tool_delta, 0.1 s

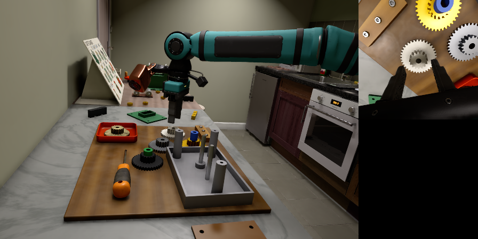R 8 258 785, -1 100 0, -34 0 -94, 47. Camera 334, 3 32 95, 100 -9 0

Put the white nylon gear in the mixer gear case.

R500500503500500500500
